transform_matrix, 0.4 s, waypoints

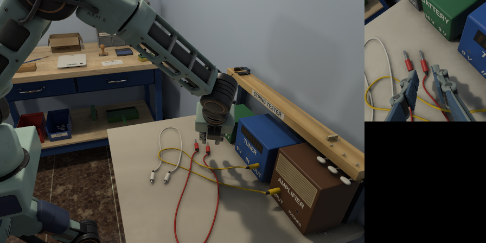R 597 2 908, 22 53 -82, 92 -40 -1, 28. Camera 302 -615 1390, 26 81 -53, 95 -31 1
matrix: 0.332 0.918 0.218 0.597 0.748 -0.397 0.532 0.002 0.574 -0.013 -0.819 0.908; gripper: 0.028

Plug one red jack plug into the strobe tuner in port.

matrix: 0.295 0.937 0.187 0.607 0.763 -0.349 0.544 0.034 0.575 -0.018 -0.818 0.844
